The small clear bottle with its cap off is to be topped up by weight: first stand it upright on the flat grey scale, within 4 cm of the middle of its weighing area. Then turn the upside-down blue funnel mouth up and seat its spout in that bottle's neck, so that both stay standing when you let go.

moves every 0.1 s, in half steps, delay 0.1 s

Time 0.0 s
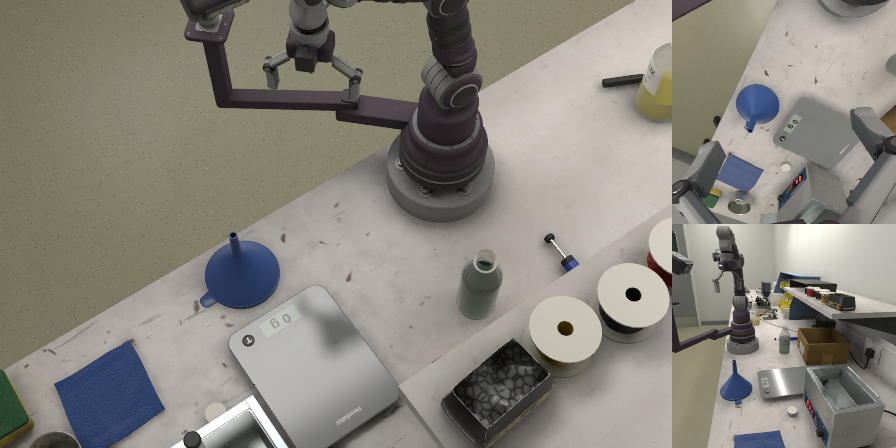C560 R486738443500600500598500482092e526710461

hold
R509514496502492500500
R520536492504480501497
R538566483504464501500
R554594474504450501497
R568610464498440498500
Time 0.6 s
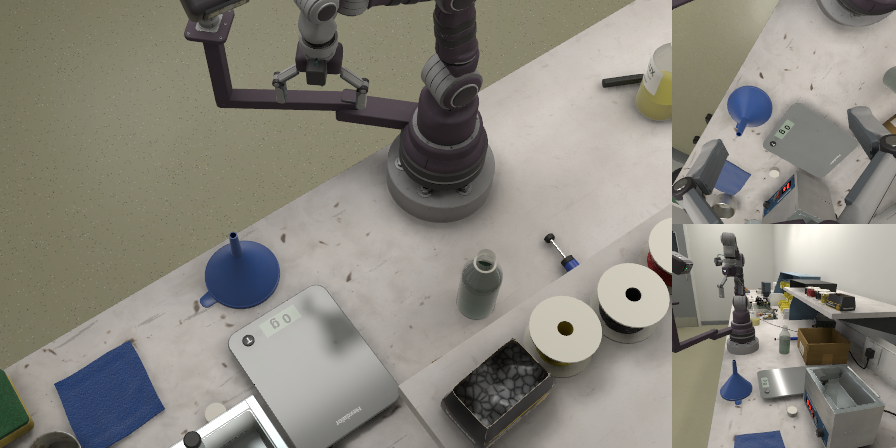C560 R491746442499600502600501497087e532710463

R575618459493434493497
R575616457486434487500
R571608457481436482500
R567596456474440475500
R564584455467444469500
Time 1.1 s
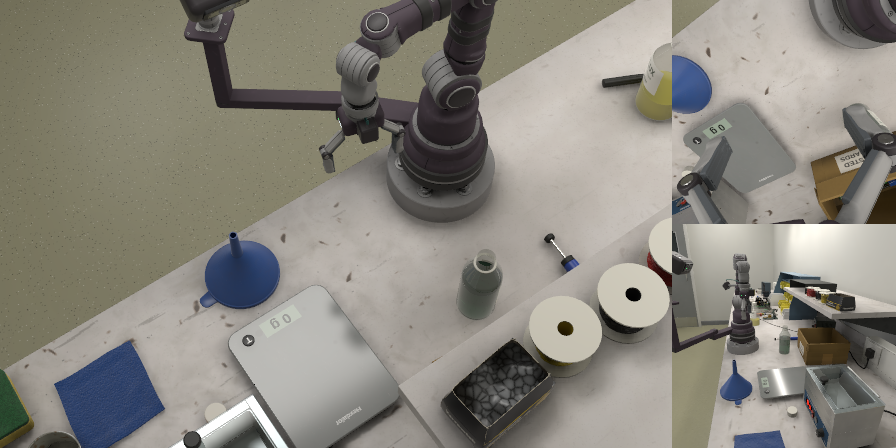C560 R505767434507600495592495539084e538710464

R560570454462450464500
R555560456458456462500
R551552457459460460500
R549548456457462459500
R549546456457464457500
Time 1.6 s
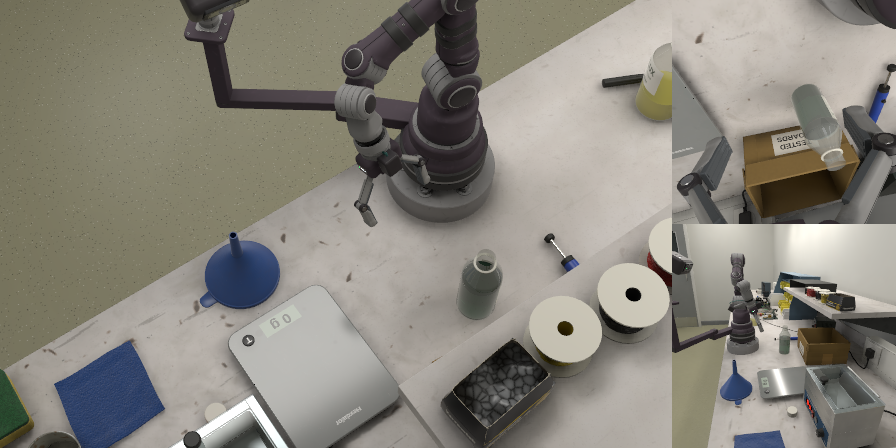C560 R516780425537590477573487567084e526710460

R549546458457464457500
R549546458457464457500
R547546458457462459500
R547546458459464460500
R546544460459464460500
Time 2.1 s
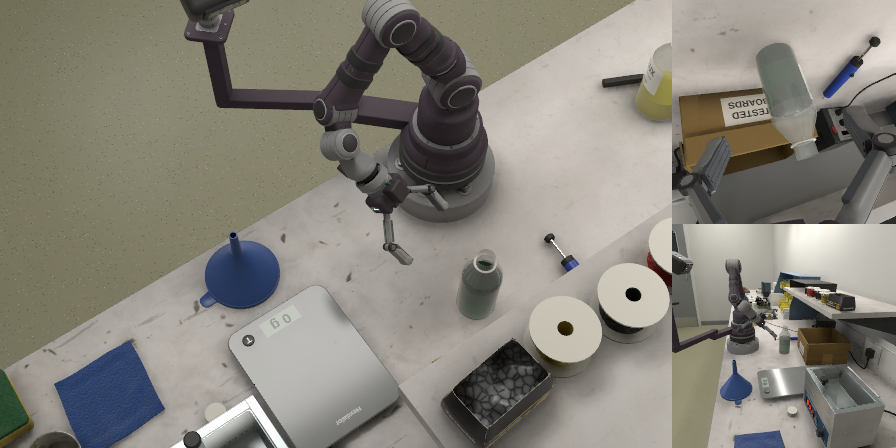C560 R525789417567567469549491586084e507719452

R541540465464468463500
R534532472469474470500
R524524480479482480500
hold
R505506495495496495500
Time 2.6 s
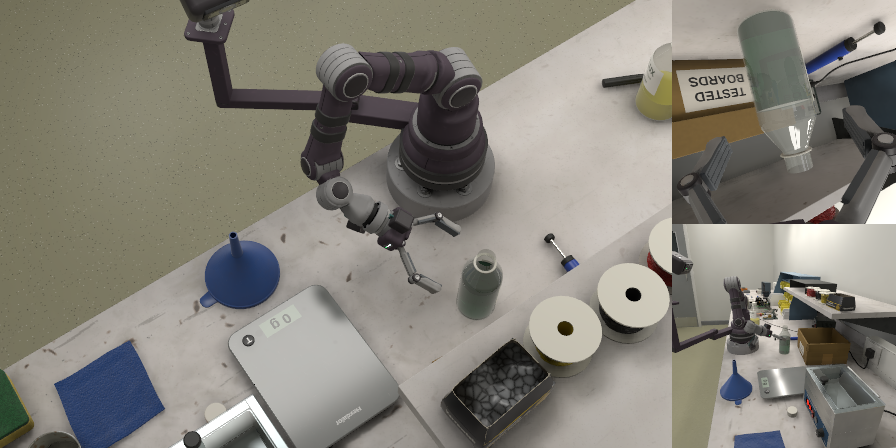C560 R532795412584546471533499594084e495734446

hold
R500500500
hold
R500500500500500500497
R511506496
R526514491500500500494
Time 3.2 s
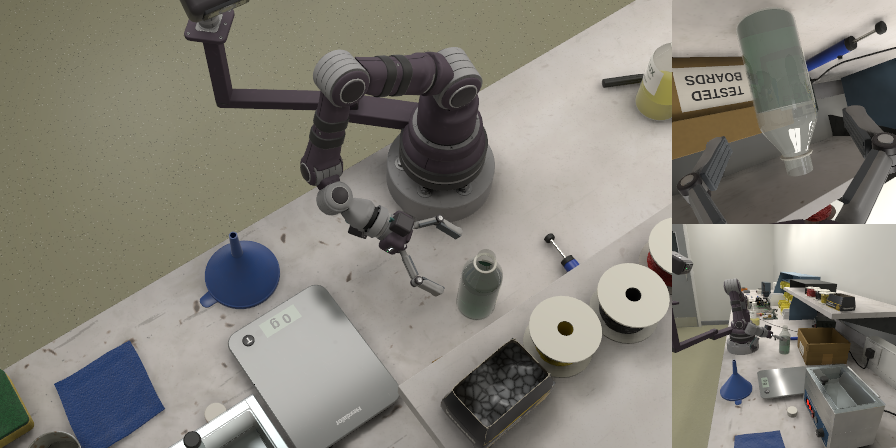C560 R532795412584545471532500595082e495735446

R541524486
R552530482
R555530480
R552530482
R539522485
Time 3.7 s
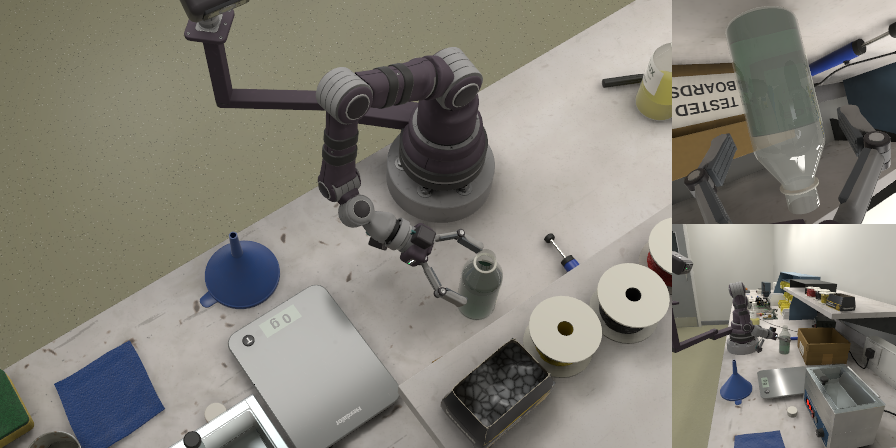C560 R541800408584545471532500595078e496738440

R524514490500500500497
hold
R502502498500500500474
hold
hold
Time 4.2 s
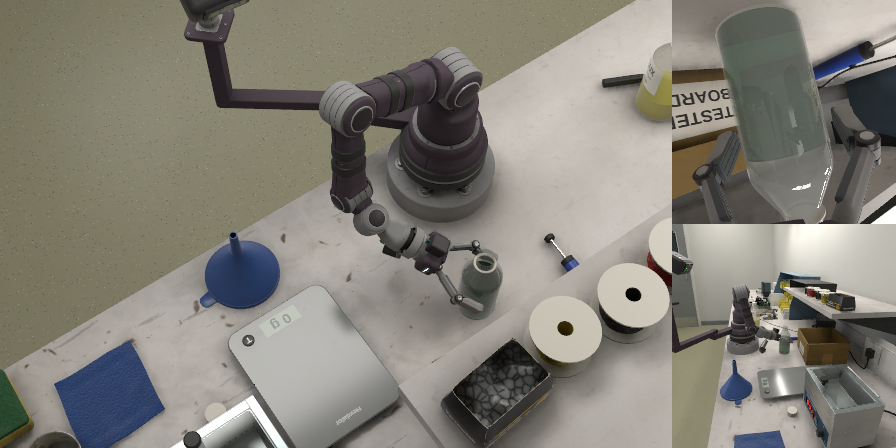C560 R544802407584545471532500595063e497740438

hold
hold
R500490500
R500472500500500500496
R500458500
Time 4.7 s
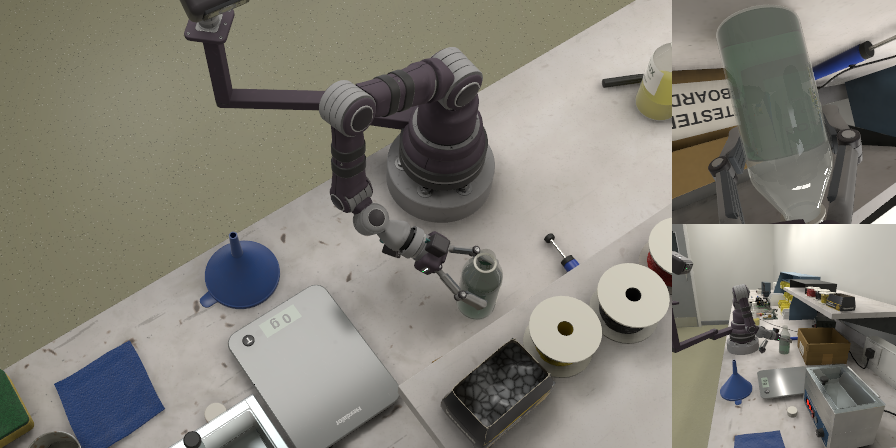C560 R544801407584545471532500595055e497739438

R500452500
R500460500500500500500
R500474500
hold
hold
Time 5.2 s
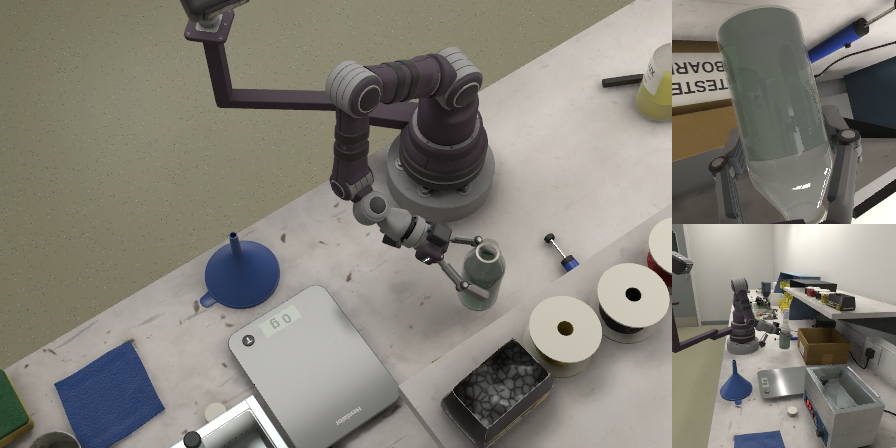C560 R544794407584545471533500595055e499733440

hold
hold
hold
hold
R485500493500508500500
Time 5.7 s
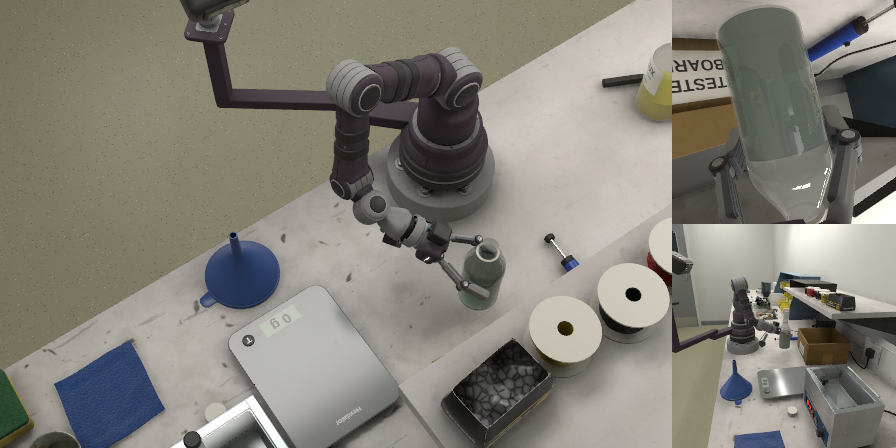C560 R544794407584545471532500595055e499733441

R468498484500518500500
R446498473500530500500
R431498465500540500500
R420500460500546500500
R416500458500548500500
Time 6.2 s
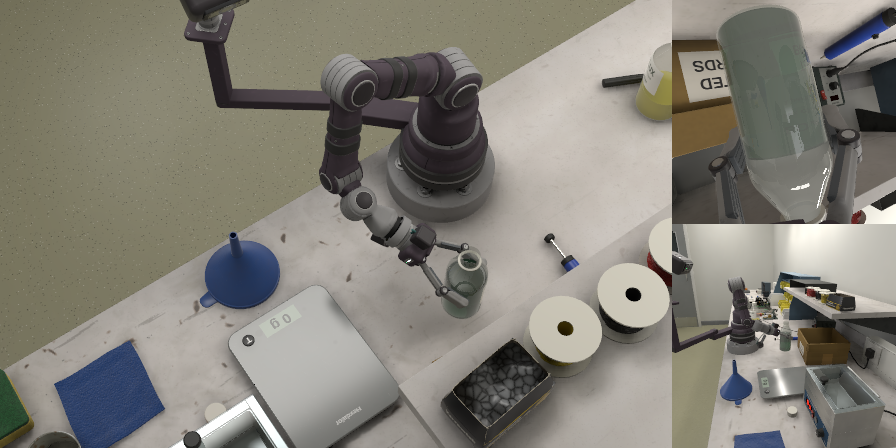C560 R536794403579545458547500588055e498733443

R415500457500550500500
R413498457500550500500
R413498457500552500500
R413498457500552500500
R411498456500552500500
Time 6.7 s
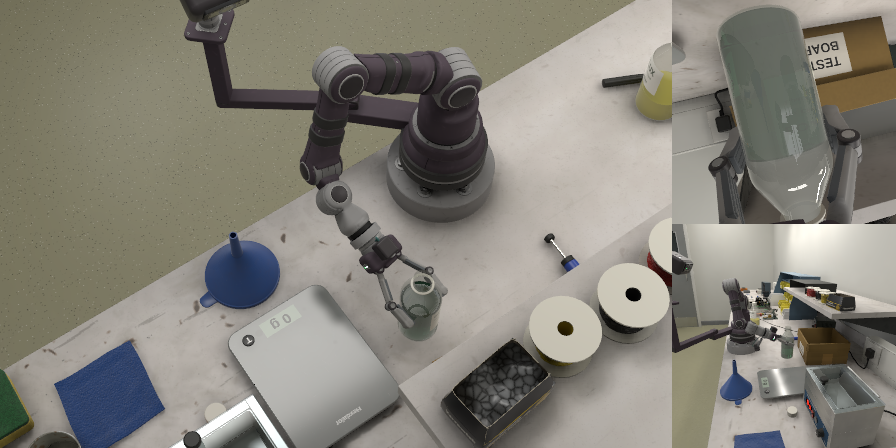C560 R518794393558546433576500566055e494734448

R411498456500550500500
R410498458500550500500
R412498459500550500500
R413498457498552502500
R413498457500552502500
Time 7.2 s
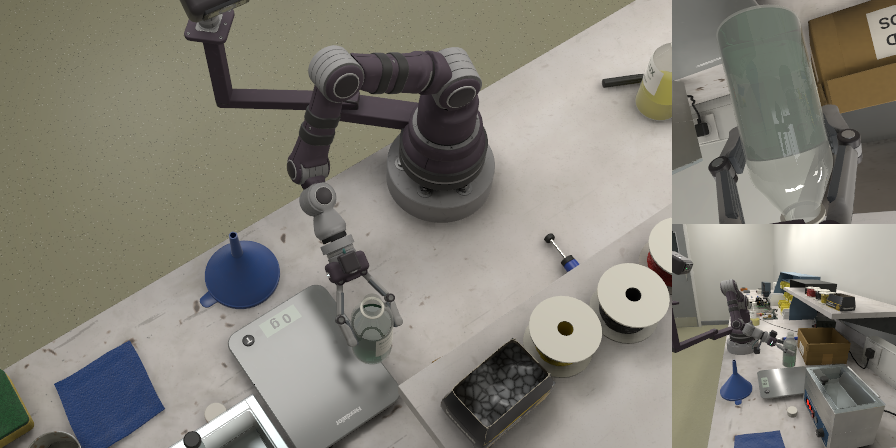C560 R501794385533546417593499537055e493736448

R414498459500550502500
R420500462500546500500
R437508470500536500500
R457516480500526500500
R476522487
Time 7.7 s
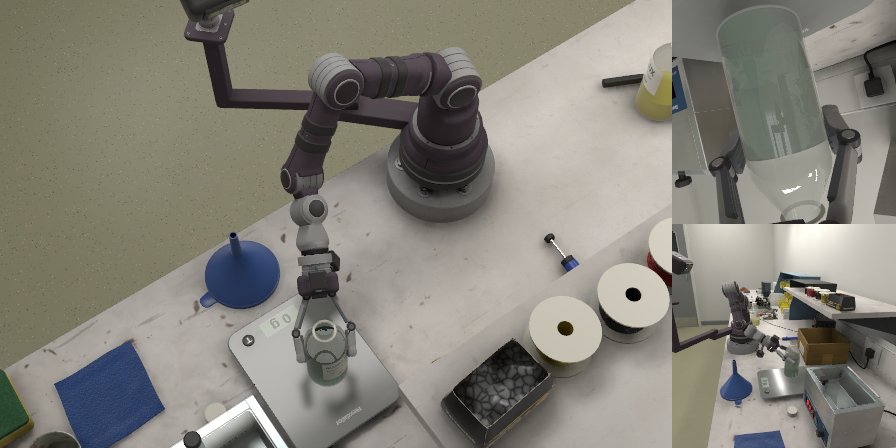C560 R487795378509546411600500510055e493738446

R489522494
hold
hold
hold
hold
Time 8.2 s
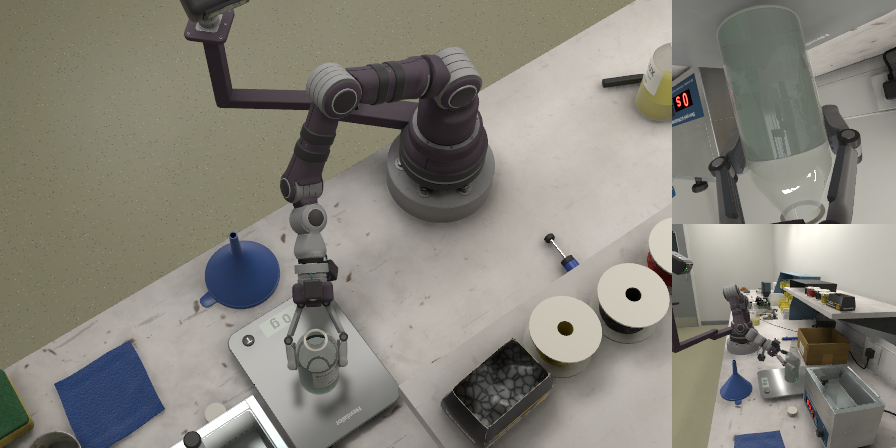C560 R486798377506546411600500507055e492740445

hold
R500502500500500500525
hold
hold
hold
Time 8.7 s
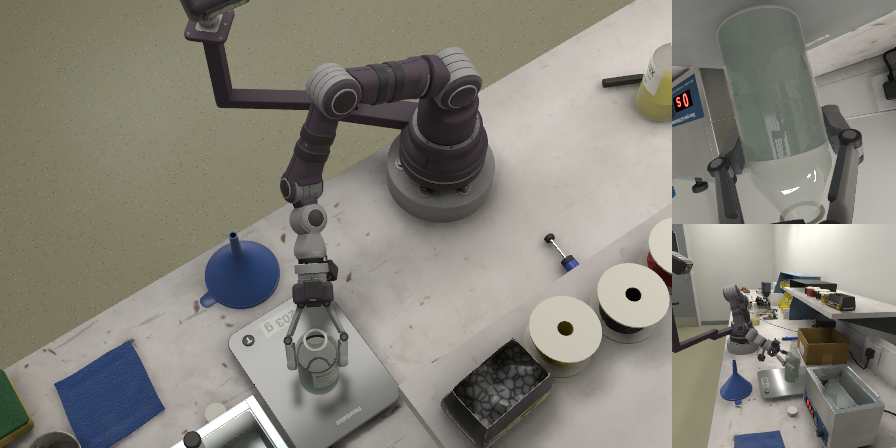C560 R486798377506546411600500507062e492740445

hold
hold
hold
hold
R500492512
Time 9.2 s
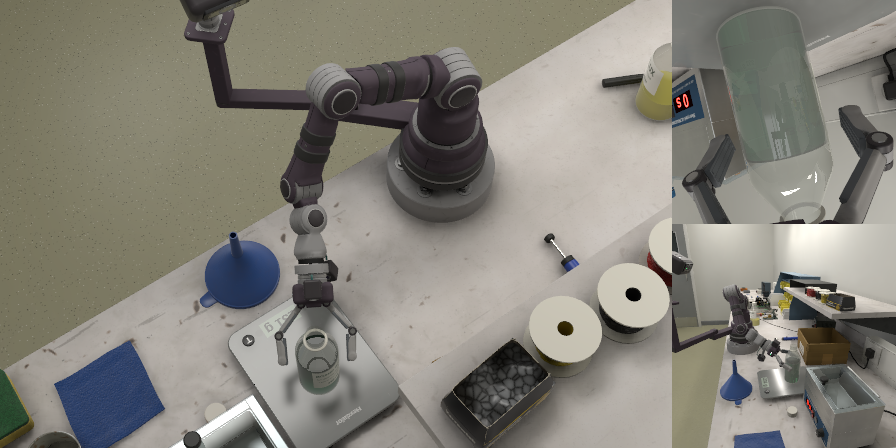C560 R486798377506546411600500507080e492740445

R500482535e506474513
R497472560506500503500e517454518
R494468582512498510500e529436520
R490478584528496524492
R486496573545494539500
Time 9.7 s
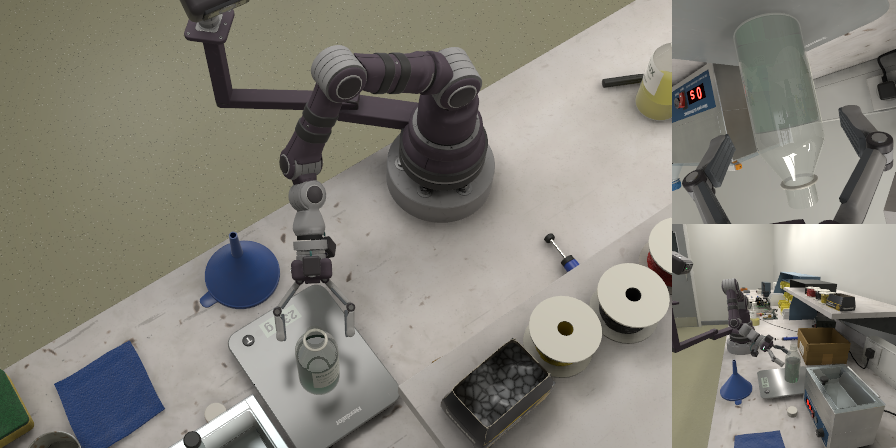C560 R485794388504551414600504507080e496732448

R483514556560492550487
R481526547569490556500
R478528543570490558491
R478528543572490561500
R478526541572490561492
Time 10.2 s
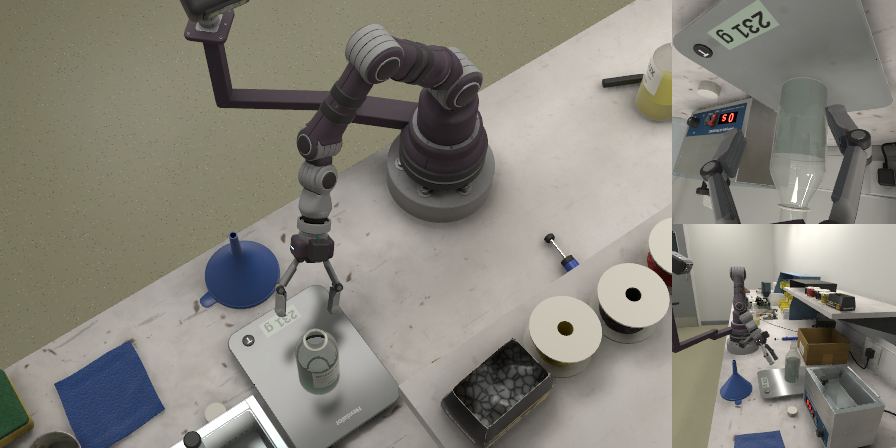C560 R481798397484580442591534522061e508722444

R478522541572488563500
R480518539570488562492
R480514539570486562500
R480512539570484562500
R481508537570482562500
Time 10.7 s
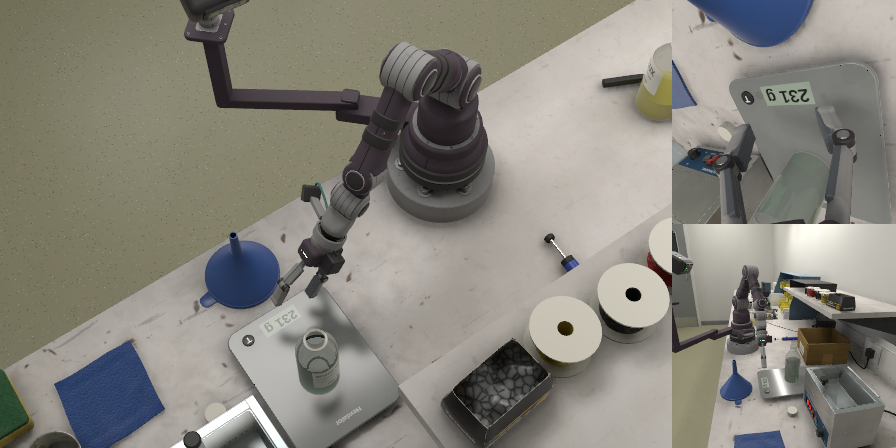C560 R477802405452585478569552550050e517723435

R481502537569480564500
R481498535567478564500
R481494535567476564500
R481490535568474562500
R481488533568474562500
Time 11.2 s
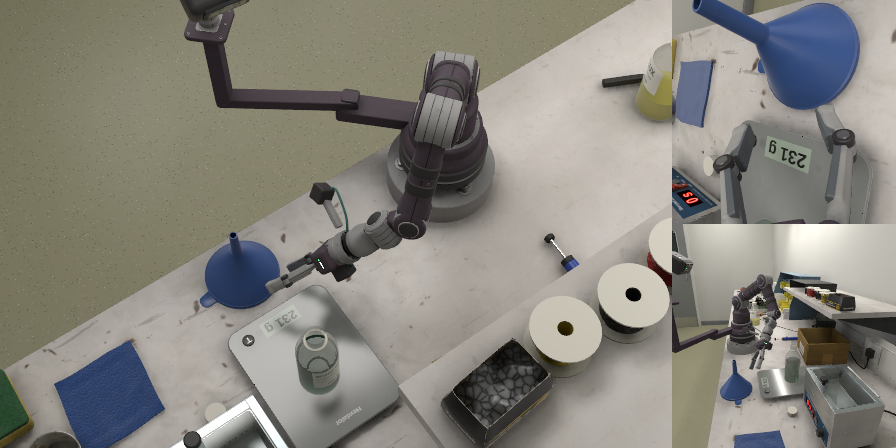C560 R473802412421561502537545581050e526733423

R483488533568474562500
R484488532566474561500
R484488532566474559500
R487488528559476554500
R490490522549480544500
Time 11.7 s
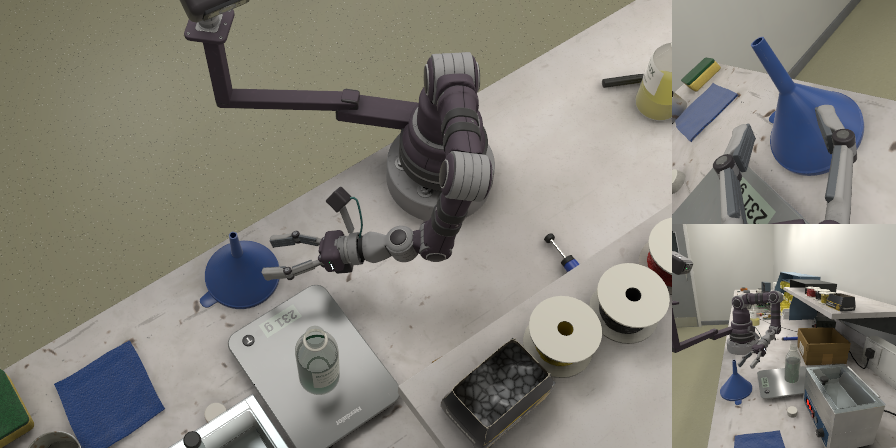C560 R470800419402522505508515599050e535752416

R493494517535486531500
R496496509521492518500
hold
hold
hold
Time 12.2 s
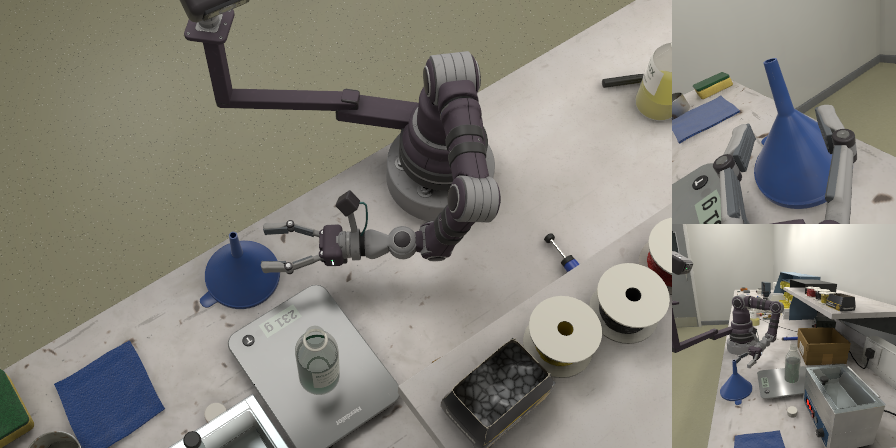C560 R469799421400507501501500600050e538761416

hold
R482502501500500500495
R465504501500500500489
R447506502
R441504501500500500487
R441504501
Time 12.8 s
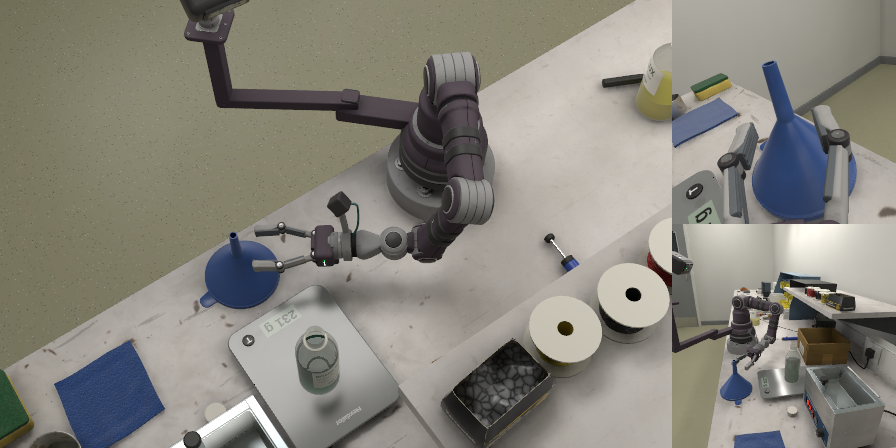C560 R463800421400507501501500600037e533762416

R447504500
R463504501
hold
hold
R498500500500500500475
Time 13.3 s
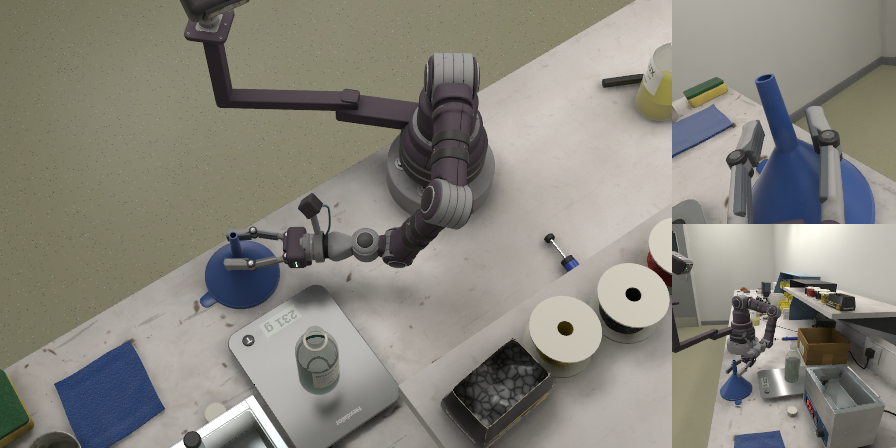C560 R455800421400507501501500600035e529764417

hold
hold
hold
hold
hold
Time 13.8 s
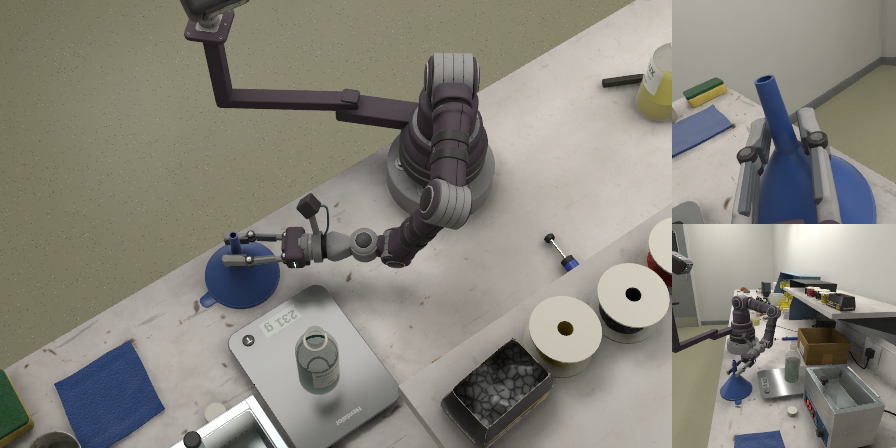C560 R455800421400507501501500600017e529764417

hold
hold
R500496500
R500484500
R500468500
R500458500
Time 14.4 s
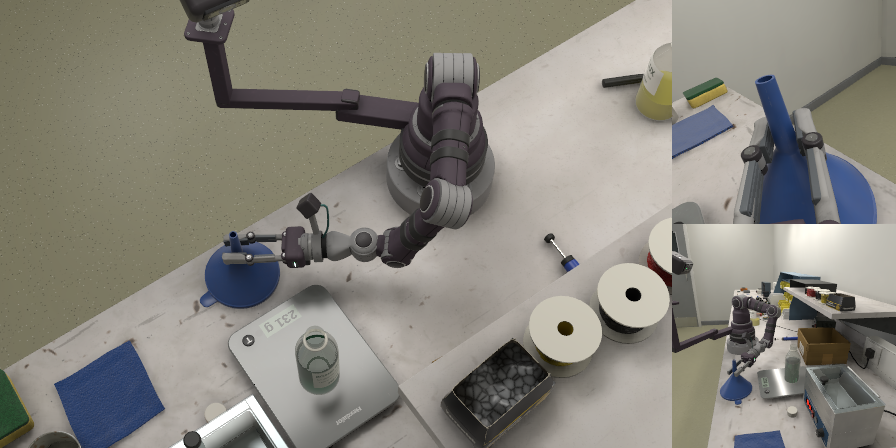C560 R455799421400507501501500600017e529762416

R500458500
R500470500
R500482500
hold
hold
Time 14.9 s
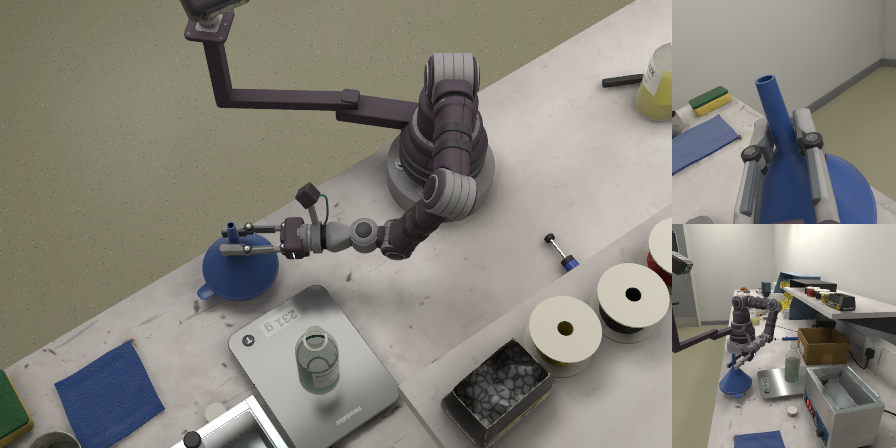C560 R455793420400507501501500600017e530757416

hold
hold
R505488497484498499500
R511474494466498498500
R520458490442496495500
R527446487426494494500
